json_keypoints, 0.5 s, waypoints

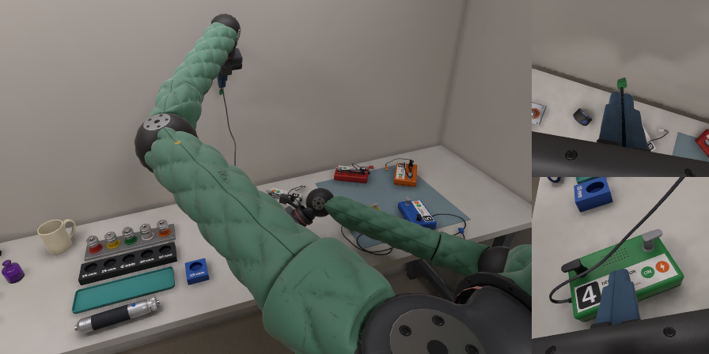R 790 231 43, 7 82 -57, 100 -9 0, 0. L 1132 260 459, 50 9 -86, 10 -99 -4, 1. Camera -66 406 845, 82 -18 -54, -26 -96 -8
{"right": {"points": [780.8, 132.5, 111.0, 779.7, 231.8, 42.9, 799.6, 230.0, 42.9]}, "left": {"points": [1072.8, 249.5, 562.6, 1133.5, 250.0, 458.6, 1131.4, 270.7, 459.5]}}

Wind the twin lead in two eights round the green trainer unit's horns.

{"right": {"points": [781.0, 133.9, 103.8, 779.5, 232.0, 34.0, 799.4, 230.2, 33.9]}, "left": {"points": [1072.6, 250.3, 495.3, 1134.1, 251.0, 391.7, 1132.0, 270.8, 392.6]}}
